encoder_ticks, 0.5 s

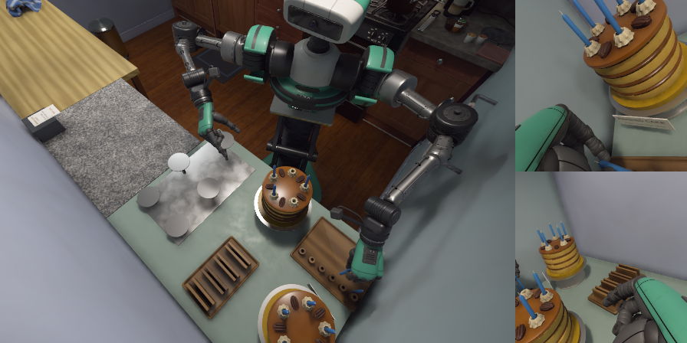R joints 103 101 -86 137 102 -39 57, 406 -193 277, 8 75 -65, 100 -8 3, 60, tips 15 -5 124, 15 98 125, 6 44 74, -10 40 66, -22 39 60. L joints 113 44 -114 82 72 -52 51, 663 248 161, 7 3 -100, -100 -7 -7, 0, tips 15 -36 124, 16 -55 125, 6 -43 67, -10 -41 60, -21 -40 54. Torso joints 275. Base. Camera 824 11 887, -48 -13 -87, -28 96 1
3219,3195,1075,3611,3207,1601,2692,60,15,-5,124,15,98,125,6,44,74,-10,40,66,-22,39,60,3332,2554,756,2978,2869,1461,2623,0,15,-36,124,16,-55,125,6,-43,67,-10,-41,60,-21,-40,54,275,0,0,2048

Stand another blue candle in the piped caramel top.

3219,3195,1076,3611,3206,1601,2693,60,15,-4,124,15,98,125,6,44,73,-10,40,65,-22,39,60,3458,2554,787,3169,2887,1298,2755,0,17,-47,120,18,-45,121,6,-44,64,-10,-43,56,-21,-41,52,275,0,0,2048
